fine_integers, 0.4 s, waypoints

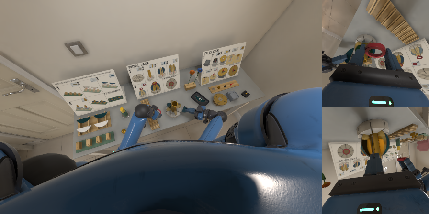R 381 -259 122, 53 73 -43, -81 59 0, 1. L 374 -27 173, 28 -32 -90, 75 66 0, 57. Base. Camera 91 -10 857, 43 -7 -90, -16 -99 0
38134,-25896,12169,-9323,18397,5928,133,37444,-2664,17302,11272,24853,-2474,5684,0,0,0

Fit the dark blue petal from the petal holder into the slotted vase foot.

39757,-23817,11330,-9244,18432,5877,19,37453,-2672,17325,11264,24842,-2480,4723,-15,-10,-1
